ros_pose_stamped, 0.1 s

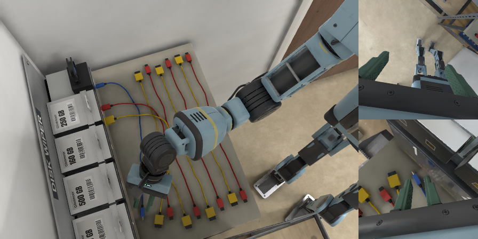R 597 -326 45, 53 23 -82, 54 -84 11, 24. L 292 199 385, 0 0 -100, 0 -100 0, 110. Camera 599 -167 1030, -23 -27 -93, -75 66 0
right_pose: {position: {x: 0.5971, y: -0.3258, z: 0.0446}, orientation: {x: -0.910, y: -0.284, z: -0.300, w: 0.033}}
right_gripper: {position: 0.0237}
left_pose: {position: {x: 0.2925, y: 0.1993, z: 0.3846}, orientation: {x: 1.000, y: 0.000, z: 0.000, w: 0.002}}
left_gripper: {position: 0.1100}

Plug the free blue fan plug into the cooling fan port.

right_pose: {position: {x: 0.5978, y: -0.3260, z: 0.0436}, orientation: {x: -0.910, y: -0.283, z: -0.300, w: 0.033}}
left_pose: {position: {x: 0.2926, y: 0.1993, z: 0.3845}, orientation: {x: 1.000, y: 0.000, z: 0.000, w: 0.002}}
